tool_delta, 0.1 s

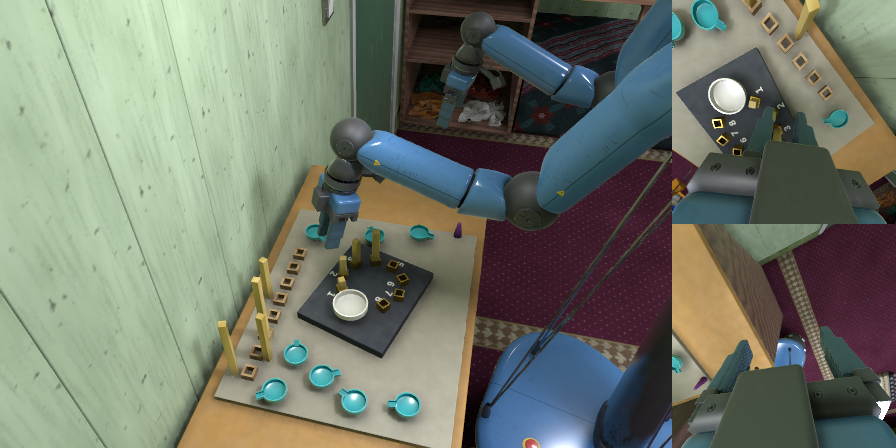R 261 782 1225, -15 98 8, 47 0 88, 94. L -38 792 803, -21 97 -9, -37 0 93, 29. Camera 935, -2 69 73, 100 3 0

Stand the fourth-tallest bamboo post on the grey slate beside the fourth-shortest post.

R500500500 L527500504495502518500
